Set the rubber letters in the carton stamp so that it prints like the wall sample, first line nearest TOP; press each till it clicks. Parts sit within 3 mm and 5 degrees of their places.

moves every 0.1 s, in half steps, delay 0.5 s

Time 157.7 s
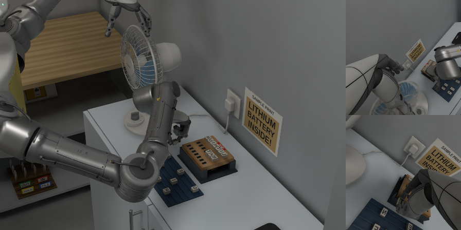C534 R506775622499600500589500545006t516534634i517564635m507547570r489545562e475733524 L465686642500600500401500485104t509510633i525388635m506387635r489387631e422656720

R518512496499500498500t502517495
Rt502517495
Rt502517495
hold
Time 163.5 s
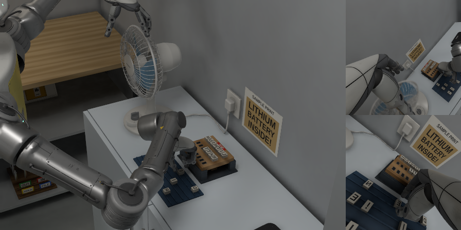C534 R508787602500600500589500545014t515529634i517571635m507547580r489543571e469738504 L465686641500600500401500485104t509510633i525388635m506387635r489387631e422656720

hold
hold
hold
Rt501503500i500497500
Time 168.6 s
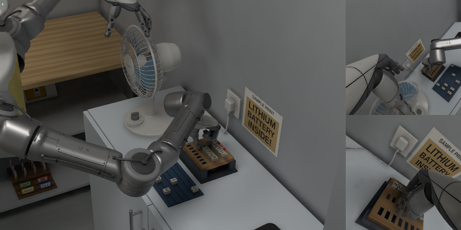C534 R528780622500600501590500544010t515531634i517566635m507549568r489547560e476731527 L465686642500600500401500485104t509510633i525388635m506387635r489387631e422655720

R494476496t500501500
R484480491t501502500i500504501
R475488490i501500500m500499505r500498504
R474496488i500499500m500499506r500499505
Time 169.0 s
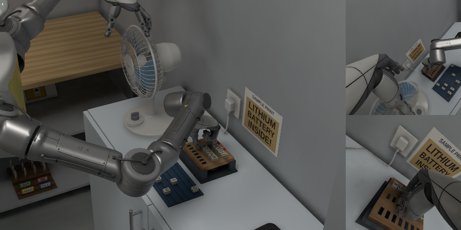C534 R528780622500600500590500544014t515528634i517569635m507549568r489547560e476731527 L465686642500600500401500485104t509510633i525388635m506387635r489387631e422655720

R479504491m500500506r500499506
R490510495m500500503r500499506
R496514500m500500502
R497520499i500499500m500500502r500499503
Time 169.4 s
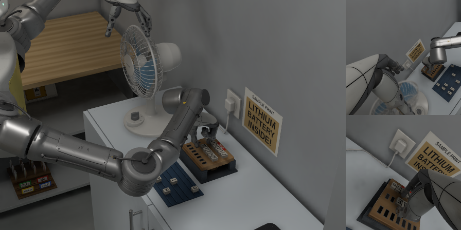C534 R526776621500600501590500544016t515529634i516574636m507549568r489547560e477730526 L465686642500600500401500485104t509510633i525388635m506387635r489387631e422655720

R497522497i500499500m500500502
R497522497m500500502r500499501
Rm500500502
Ri500499501m500500502
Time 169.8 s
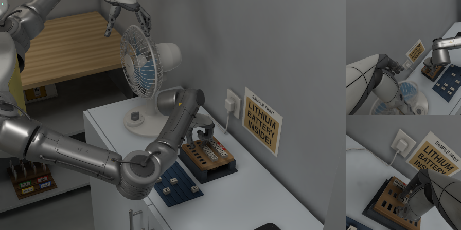C534 R523777620501600501590499544015t515530634i516573635m507548575r489545569e476730523 L465686641500600500401500485104t509510633i525388635m506387635r489387631e422655720

Rm500500502
R492510490m500500502e497510499
R483490479e499502485
R470480456e496496461
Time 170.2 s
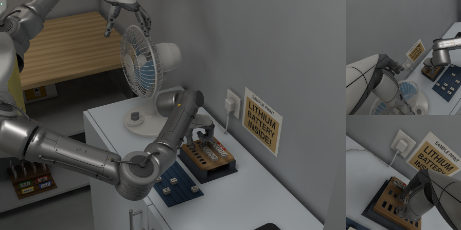C534 R523777620502600502590497544014t515530634i516572635m507547577r489543571e476731523 L465686641500600500401500485104t509510633i525388635m506387635r489387631e422655720

R454478430e488496434
R442490415
R440506409498498501500i500500499m500500501
R443520410
R443530412r500500501
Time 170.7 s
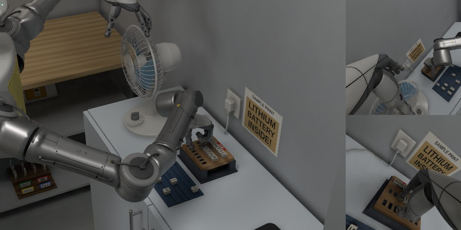C534 R521776617501600501590499544014t515530634i516572636m507547579r489543571e476731518 L466686642499600500401499485104t509510633i525388635m506387635r489387631e422656720

R446534420
R450536425e453514426
R460536440501498502500e455520442
R472534459e468514465
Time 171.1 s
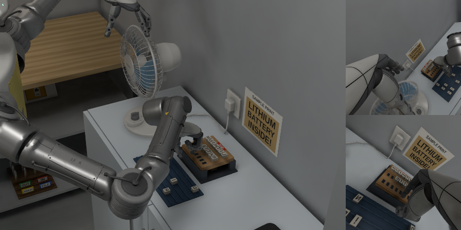C534 R510775599502600501590498544014t515530634i516571635m507547580r489543571e469731499 L465685641500600500401500485104t509510633i525388635m506387635r489387631e422656720

R483526479
hold
hold
R498498501
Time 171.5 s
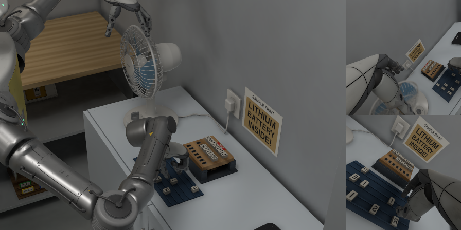C534 R500782584501600500590499545014t515530634i516572635m507547580r489543572e462733486 L465686641500600500401500485104t509510633i525388635m506387635r489387631e422656720

hold
R498504501
R500512500498500501500
R500518500
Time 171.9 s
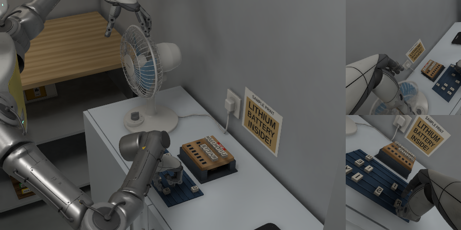C534 R496787579500600501589499545014t515530634i516572635m507547580r489543572e457735480 L465686641500600500401500485104t509510633i525388635m506387635r489387631e422656720

R498516501
R498510501
hold
hold
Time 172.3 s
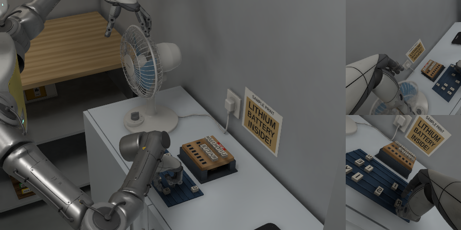C534 R496788579500600501589500545014t515530634i516572635m507547580r489543572e457735480 L465686641500600500401500485104t509510633i525388635m506387635r489387631e422656720

hold
Rt500502500i500498500
Rt501503500i500497500
Ri500497500
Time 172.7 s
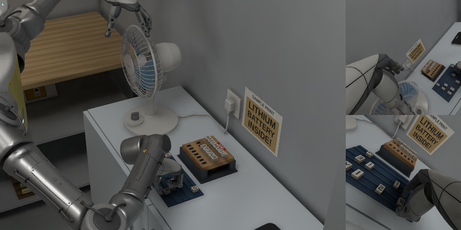C534 R497791579500600500589500545014t515530634i516572635m507547580r489543572e457737481 L465686641500600500401500485104t509510633i525388635m506387635r489387631e422656720

Rt500503500i500497500
Rt500503501i500497501
Ri500497500
Rt500498500i501495500
Rt501504499i501495499
Rt501512497i501490497m500500498r500500497
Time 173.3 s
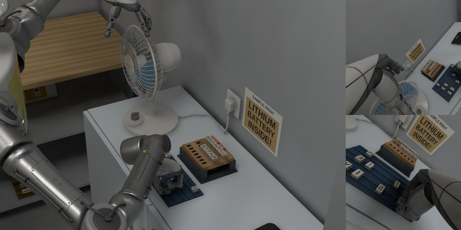C534 R497791579500600500589500545010t516532634i517569635m507547580r489543572e457737481 L465686641500600500401500485104t509510633i525388635m506387635r489387631e422656720

Rt502519495i502486495m500500496
R500486504t502519494i503484494r500500497
R504464511t502519494i503483494m500500497r500500497
R517448528t502519494m500500497r500500497
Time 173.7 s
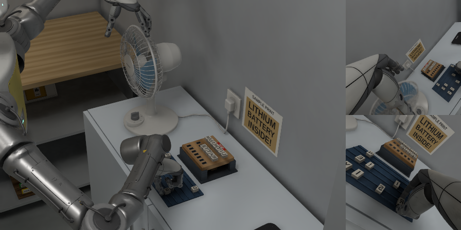C534 R497791579500600500589500545009t515532635i517566636m507547580r489543572e457737481 L465686641500600500401500485104t509510633i525388635m506387635r489387631e422656720

R530446551t502518494m500500497r500500497
R541450570t502518494m500500497r500501497
R546458577t502518494m500500497r500501497e546494581
R547468579t502518494m500500497r500501497
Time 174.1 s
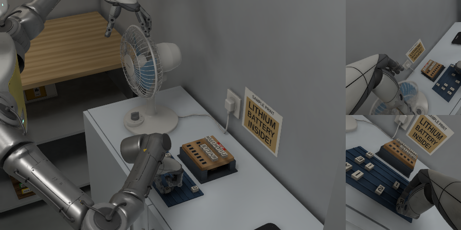C534 R497790579500600500589500545005t516535634i517565635m507547576r489543568e457737481 L465686641500600500401500485104t509510633i525388635m506387635r489387631e422656720

R547476580t502518494m500500497r500501497
R550482582t502518494m500500497
R550488582t502518494m500501498r500501499
R549494578t502518494r500501499
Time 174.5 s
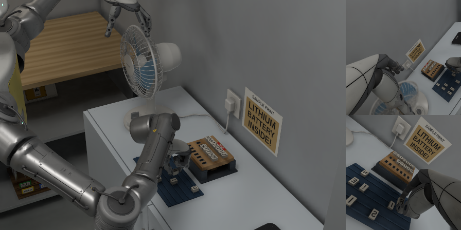C534 R506778593499600500589501545005t516535634i517565635m507548572r489544564e468732495 L465686641500600500401500485104t509510633i525388635m506387635r489387631e422656720

R545498575t502518494e515498584
R538504561t502518494e507504570
R526510541t502518494m500500499
R514512520t502518494
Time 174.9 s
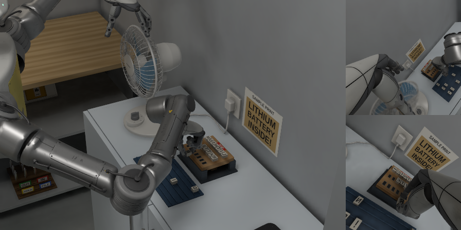C534 R515775609499600499589501545005t516535634i517565635m507548569r489545561e474730509 L465686641500600500401500485104t509510633i525388635m506387635r489387631e422656720

R505506507t502518494
Rt502518494
Rt502518494
Rt502518494
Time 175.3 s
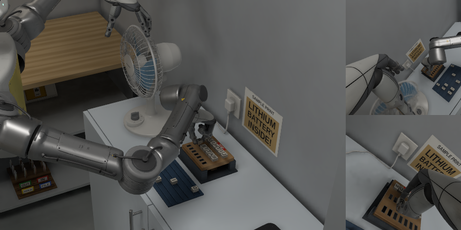C534 R525775624499600499589501545006t516535634i517565636m507548568r489546560e477729527 L465686642500600500401500485104t509510633i525388635m506387635r489387631e422656720

R499502498499502498500t502518494
R499510496499504498500
R499514496502504499500
R497512499
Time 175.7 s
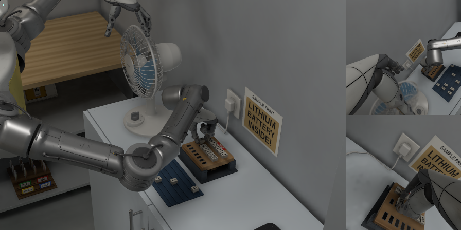C534 R526776626500600500589500545006t516535634i517565636m507548567r489546560e477729530 L465686641500600500401500485104t509510633i525388635m506387635r489387631e422656720

R497508499500502500500
R497506499
R499504498
hold
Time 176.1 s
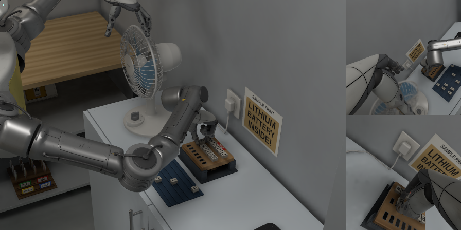C534 R526778626501600500590500543006t516535634i517565636m507548567r489546560e477730530 L465686642500600500401500485104t509510633i525388635m506387635r489387631e422656720

hold
Rt501509498i501491498
Rt500501500i500500501
Rt500499500i500501500
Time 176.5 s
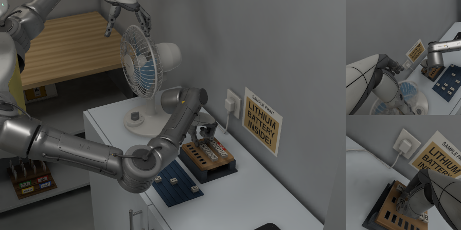C534 R526780626500600500590500543006t516534634i517565636m507548567r489546560e477731531 L465686642500600500401500485104t509510633i525388635m506387635r489387631e422656720

hold
Rt500500499i500501499
R499502496i500502500
Rt499496500i499506500m500500501r500500501
Rt499495500i499508500m500500502r500498505
Ri499508500m499499507r500499506
Rt499495500i499508500m499499505r500499506
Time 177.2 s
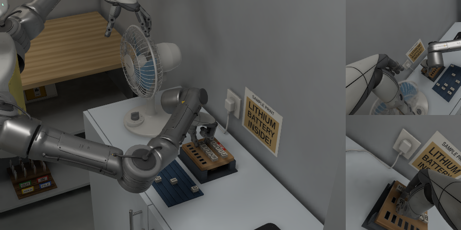C534 R526780626500600500590500543009t515532635i517566636m507548567r489546560e477731531 L465686642500600500401500485104t509510633i525388635m506387635r489387631e422656720

R499494498i499508501m500499508r500499506
R501484497i498509502m500500506r500499505
R496476495t500501501m500500505
R486478492t500503500
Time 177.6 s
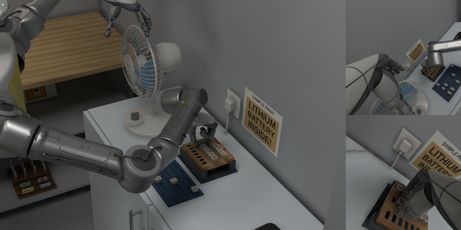C534 R526780626500600500590500543012t515530634i517568634m507548569r489545563e477731530 L465686642500600500401500485104t509510633i525388635m506387635r489387631e422656720

R477486490i499502500m500500502
R474496488i500496500
R479504491i501495499
R488512496
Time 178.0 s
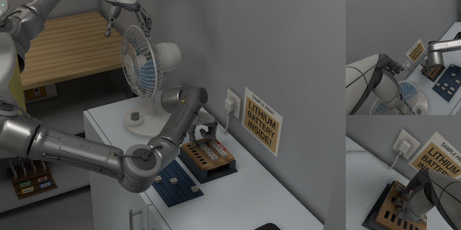C534 R526778625500600500590500543017t515526634i516572635m507547578r489544571e477730530 L465686642500600500401500485104t509510633i525388635m506387635r489387631e422656720

R496516500e495514504
R497520499i500497500e493518505
R497522497
hold
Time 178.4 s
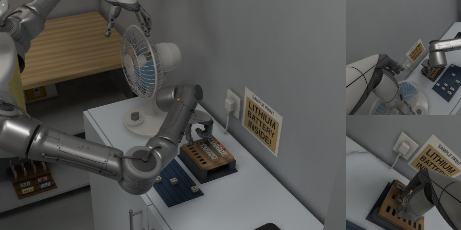C534 R522776624501600500590499543016t515529634i515575636m507547580r489544571e477729527 L465686642500600500401500485104t509510633i525388635m506387635r489387631e422656720

R495520498i501497500
hold
Ri501496500
R488510496i501496501
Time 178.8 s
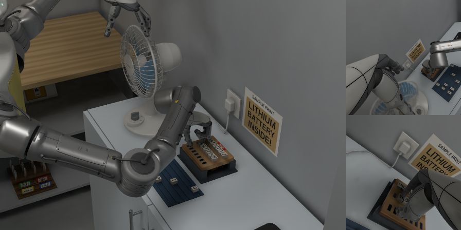C534 R521777624502600501590498543015t515529634i516574635m507547580r489544571e476731527 L465686641500600500401500485104t509510633i525388635m506387635r489387631e422655720

R476492494
R455482489498498505500
R428480484
R409490481i500501499e493512475
R405506480498498501500e488524479
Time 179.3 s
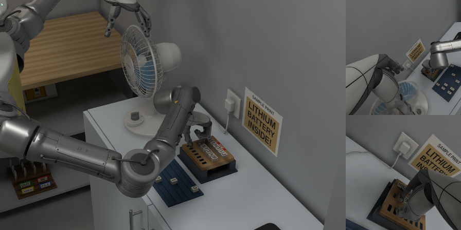C534 R521777623503600501591497542015t515529634i516574635m507547580r489544571e476731527 L465686641500600500401500485104t509510633i525388635m506387635r489387631e422656720

R407520480i499502500e487526482
R409528481499498503500e485528482
R414532481e484532485
R421536483e483532489
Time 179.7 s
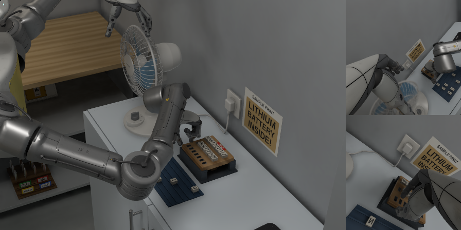C534 R507774621501600501590499543013t515529634i517570636m507547580r489544571e476732522 L465686642500600500401500485104t509510633i525388635m506387635r489387631e422656720

R437536485498498501500e485530493
R458532490
R477522496
R490510497
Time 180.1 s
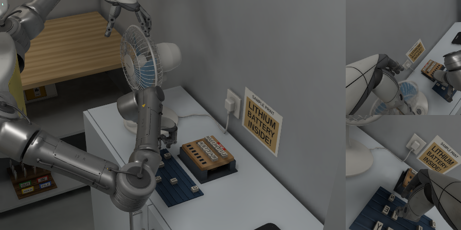C534 R490779617501600501590499544014t515529634i516572636m507547581r489544571e473736518 L465686642500600500401500485104t509510633i525388635m506387635r489387631e422656720

hold
hold
hold
R499508498
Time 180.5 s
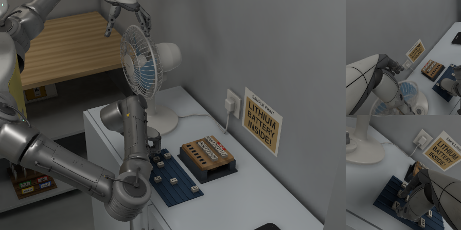C534 R479787615501600500589499545014t515529634i516572636m507547581r489544571e470743516 L465686641500600500401500485104t509510633i525388635m506387635r489387631e422656720

R499518498
R497518499
R497514499
hold
hold
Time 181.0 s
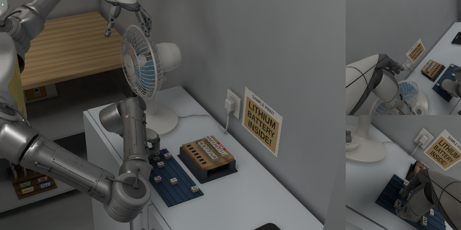C534 R478788614500600500589500545014t515529634i516572636m507547581r489544571e469744516 L465686641500600500401500485104t509510633i525388635m506387635r489387631e422656720

hold
Rt500503500i500495500
Rt501504500i501494500
Ri501494500
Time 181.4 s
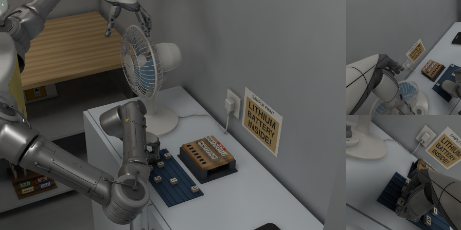C534 R478791614500600500589500545014t515529634i516572636m507547581r489544571e468745516 L465686641500600500401500485104t509510633i525388635m506387635r489387631e422656720

Rt501504501i501494500
Rt499500500i500497499
Rt500506498i501492497m500500498r500500499
Rt501513496i502486495m500500496r500500497
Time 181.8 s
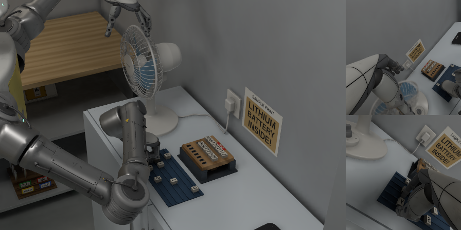C534 R478791614500600500589500545011t515531634i516569636m507547580r489544571e468745516 L465686642500600500401500485104t509510633i525388635m506387635r489387631e422656720

Rt502518494i503484494
R504486500t501517495m500500497r500500497
R514464503t501517495i502484495m500500497r500500497
R534448511t501517495m500500497r500500497
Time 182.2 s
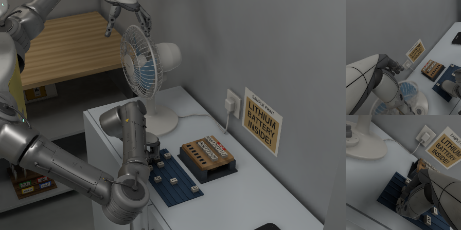C534 R478791614500600500589500545008t515532634i517565635m507547580r489544571e468745516 L465686642500600500401500485104t509510633i525388635m506387635r489387631e422656720

R561442520t501517495i502484494m500500497r500500497e521466516
R580450525t501517495m500500497r500501497
R590460528t501517495m500500497r500501497
R592468529502500499500t502517495m500500497r500501497
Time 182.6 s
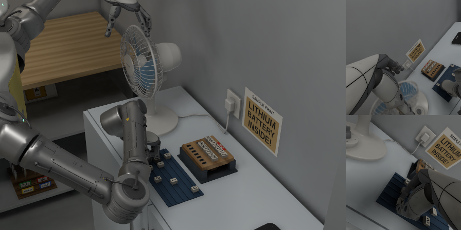C534 R479789615500600500589500545006t516534634i518564635m507547576r489544567e469744516 L465686641500600500401500485104t509510633i525388635m506387635r489387631e422656720

R595476530t502517495m500500497r500501498e513478534
R592484529t502517495m500501497e508488538
R587492527t502517495r500501499
R572500522t502517495
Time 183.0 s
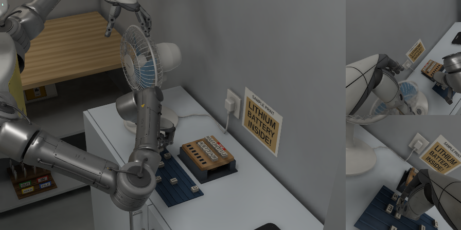C534 R493779619500600499589500545006t516534634i517564635m507547572r489545563e473737520 L465686642500600500401500485104t509510633i525388635m506387635r489387631e422656720

R552508514t502517495
R529508508t502517495
R511504502t502517494
Rt502517494
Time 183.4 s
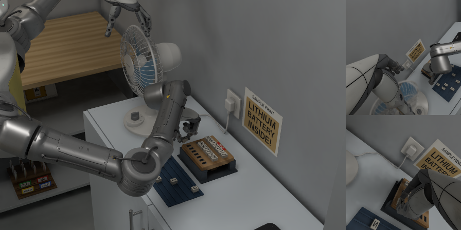C534 R516774627499600499589501545006t516534634i517564635m507548568r489546561e477730530 L465686642500600500401500485104t509510633i525388635m506387635r489387631e422655720

R497500497t501517495
Rt501517495
R497502499t501517495
R497510499t501517495
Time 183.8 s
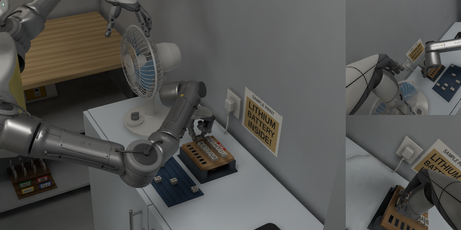C534 R524776630500600500589500545007t516534634i517564635m507548568r489546560e477729533 L465686642500600500401500485104t509510633i525388635m506387635r489387631e422655720

R497514499500502500500t501517495
R499512498t501517495
R499508498t501517495
R497504497t501517495
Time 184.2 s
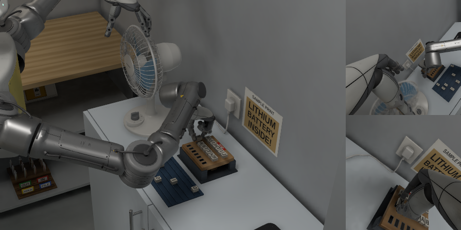C534 R524776630500600500589500545007t516533634i517564635m507548568r489546560e477729533 L465686642500600500401500485104t509510633i525388635m506387635r489387631e422655720

R497502497t501517495
Rt501517495
Rt501517495
Rt501517495
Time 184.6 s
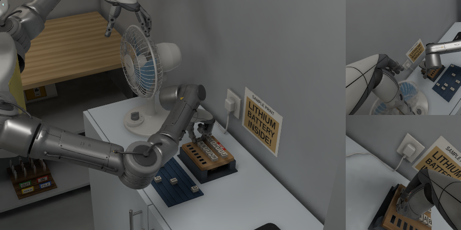C534 R524779630500600500590500544007t516533634i517564635m507548568r489546560e477730534 L465686642500600500401500485104t509510633i525388635m506387635r489387631e422656720

Rt501517495
Rt500509498i501492498
Rt500501500i500499500
Rt500499500i500501500
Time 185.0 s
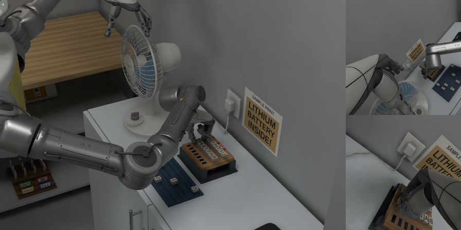C534 R524780630500600500590500544007t516533634i517564635m507548568r489546560e477731533 L465686642500600500401500485104t509510633i525388635m506387635r489387631e422656720

R499500498
Rt500499500i500501500
hold
Rt499496500i499505500
Rt499496499i499506499
hold
